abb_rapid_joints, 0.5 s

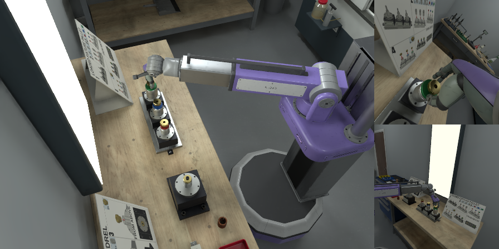R joints 22 92 174 -34 -77 67, 675 -357 1016, -1 1 -100, 6 -100 -1, 42, tips 16 18 122, 25 76 124, 6 75 123, -8 29 68, -17 31 60. Torso joints 697. Base. Camera 767 658 2092, -15 -56 -82, -97 26 0
MoveAbsJ [22.4,91.9,174.0,-33.5,-77.0,67.3], vmax, fine, tool0;
g_MoveTo 41.9;
Set_thumb [15.9,18.5,122.2];
Set_index [24.7,76.2,124.0];
Set_middle [5.9,74.5,122.8];
Set_ring [-8.0,29.0,68.2];
Set_little [-17.4,30.6,60.5];
Set_torso [696.6];
Set_base [0.0,0.0,0.0];

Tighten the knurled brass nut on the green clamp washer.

MoveAbsJ [32.8,92.0,134.6,9.7,-56.3,-16.4], vmax, fine, tool0;
g_MoveTo 40.3;
Set_thumb [15.2,19.5,122.2];
Set_index [23.5,75.2,122.9];
Set_middle [5.8,75.1,122.8];
Set_ring [-8.5,31.4,77.3];
Set_little [-17.7,32.0,69.1];
Set_base [0.1,-0.1,0.0];
